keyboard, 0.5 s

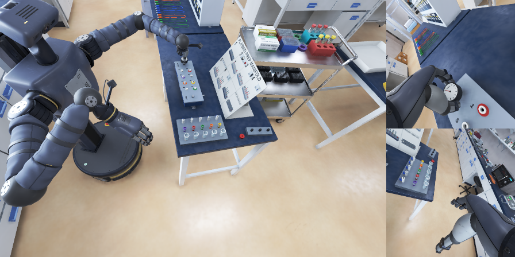R -170 629 333, 0 100 0, 98 0 -20, 96, tips 15 -12 123, 21 106 124, 4 106 125, -13 107 122, -28 104 102. L 14 773 990, 0 100 0, -2 0 -100, 43, tips 15 -17 125, 24 -75 126, 6 -76 126, -10 -40 66, -21 -39 59. Base. Camera 1663, 8 86 51, 100 -9 0

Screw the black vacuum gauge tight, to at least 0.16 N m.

L> e42 x17 thumb 1 -18 -5 index -1 9 -2 middle 0 11 -3 ring 0 0 -5 little 1 0 -3
